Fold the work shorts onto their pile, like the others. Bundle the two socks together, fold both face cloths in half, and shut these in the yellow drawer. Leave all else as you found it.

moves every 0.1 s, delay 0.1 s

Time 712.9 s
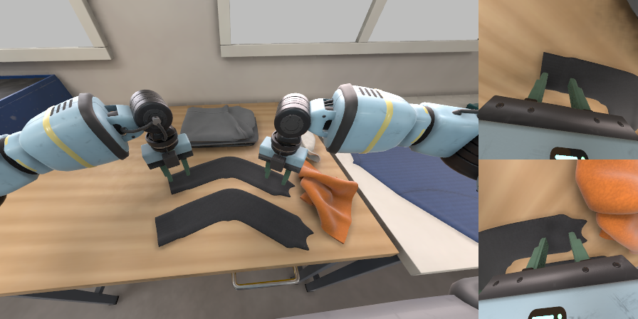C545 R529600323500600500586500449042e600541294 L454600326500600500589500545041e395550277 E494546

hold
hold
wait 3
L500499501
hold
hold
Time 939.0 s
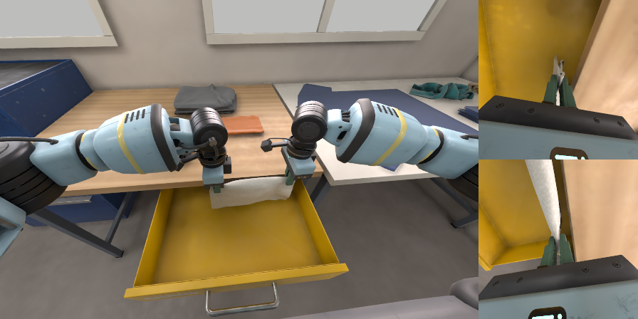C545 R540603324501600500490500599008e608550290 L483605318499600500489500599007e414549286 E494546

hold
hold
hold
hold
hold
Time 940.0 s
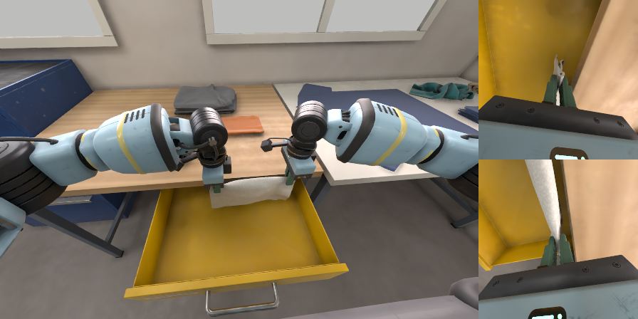C545 R540603324501600500490500599008e608550290 L483605318499600500489500599007e414549286 E494546

hold
hold
hold
hold
hold
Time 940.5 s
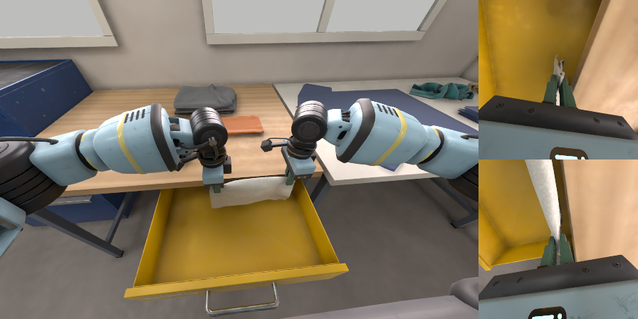C545 R540603324501600500490500599008e608550290 L483605318499600500489500599007e414549286 E494546

R500503498 L500504498
R500507496 L500507497500501499500
R501511493500500501500 L500511494
R501514491 L501514492
R501515489 L502516489e499505499
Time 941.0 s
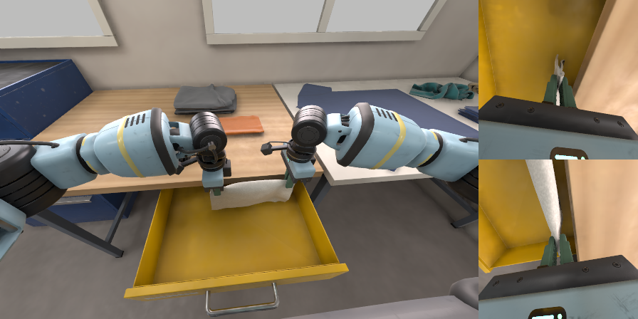C545 R540607322500600500490500599008e610553288 L484608316500600500490500600007e413551286 E494546

R501515487 L502516487
R502515485 L501514486
R502515484 L501514484
R502513484 L502513484
R502513483 L502513483
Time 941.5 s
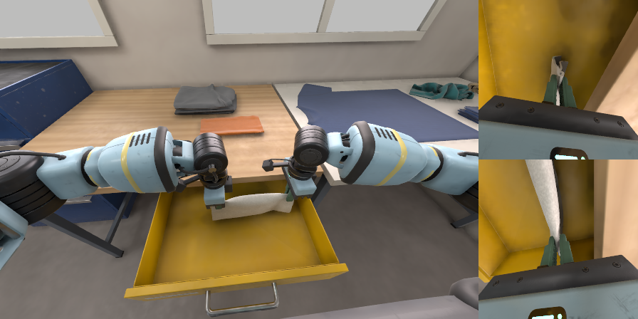C545 R541615314500600500490500599008e612557286 L484617309500600500490500600007e412555285 E494546

R501512483502500501500 L501513483501500500500
R501511483e507502494 L501512484503500500500
R502511483502500500500 L502511483503500500500
R502511483503500500500 L502511482502500500500
R502511482 L501511482502500500500
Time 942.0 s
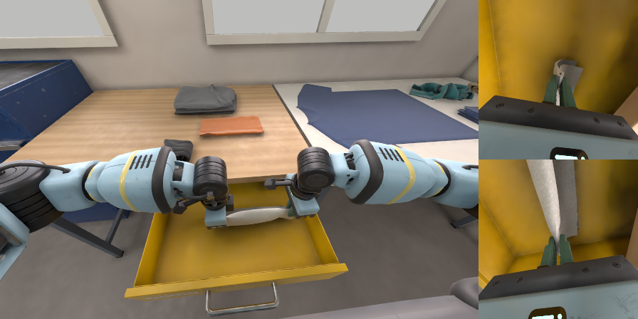C545 R541621306500600503490497599008e615559283 L485623300500600503490497599007e411558284 E494546

R502509482502500500500 L501509483503500500500
R502508482503500500500 L502509482503500500500
R502508482503500501500 L502509482503500501500
R502508482503500501500 L502508482503500501500
R502507484503500500500 L502506484
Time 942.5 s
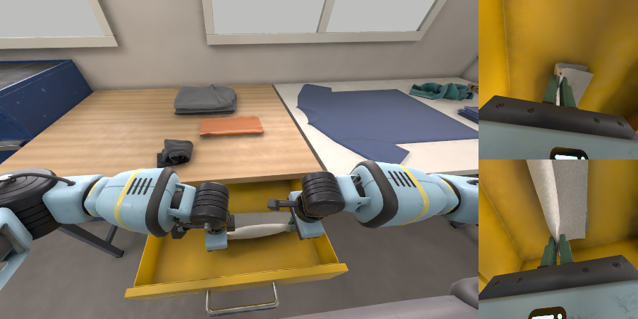C545 R543626296499600507490492599008e619562280 L486628291500600507490493599007e411562283 E494546

R501505488 L501505487502500500500
R501503491501500500500 L500503492
R501502495 L500502496
L500501499
hold
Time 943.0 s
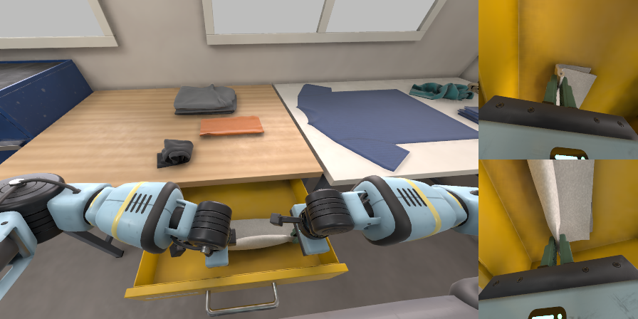C545 R543629290499599510490490599008e620564278 L487630285500599510490490599007e411565282 E494546

hold
hold
R500499498500500500505 L500499498499500500505
R501499496498500500514 L501499496498500500514
R501499495497500499500 L501499494497500500500
R501498495497500499510 L501499494497500500511
